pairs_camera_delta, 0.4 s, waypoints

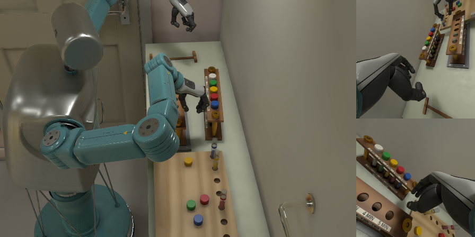R 49 -36 1311, 1 68 73, 100 -6 4, 24, tips 15 27 124, 21 66 125, 4 66 125. L 19 -352 1539, -1 70 72, -81 -43 41, 19, tips 17 -23 106, 17 -71 107, 6 -43 75. Base. Camera 1066, 0 -70 -72

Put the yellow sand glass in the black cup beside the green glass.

R: position x=+67 y=+104 z=-92 rotation rx=-0.8 ry=-0.7 rz=+0.5 grip=+1 thumb thumb_x=+0 thumb_y=+0 thumb_z=+0 index index_x=+0 index_y=+0 index_z=+0 middle middle_x=+0 middle_y=-1 middle_z=+0 | L: position x=+0 y=+0 z=-1 grip=-1 thumb thumb_x=+1 thumb_y=+0 thumb_z=+0 index index_x=+0 index_y=+0 index_z=+0 middle middle_x=+0 middle_y=+0 middle_z=+0 | base forward=+0 left=+0 turn_left=+0.0
